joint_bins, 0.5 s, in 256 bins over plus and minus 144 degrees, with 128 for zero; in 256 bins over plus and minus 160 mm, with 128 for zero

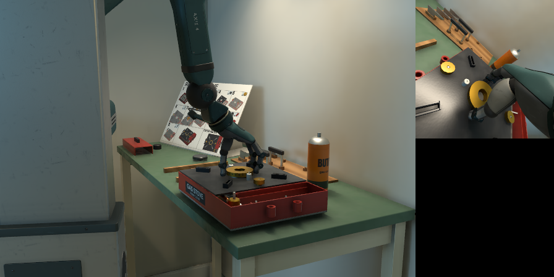R joints 71 38 134 -28 1, 215 -411 81, 1 1 -100, 30 -95 -1, 76, tips 15 1 124, 21 93 126, 4 92 125. Torso joints 728. Base. Camera -884 -232 383, 98 -9 -19, -9 -100 -1

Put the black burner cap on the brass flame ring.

128 125 129 130 128 213 128 129 128 128 127 128 128 127 128 128 128 128 128
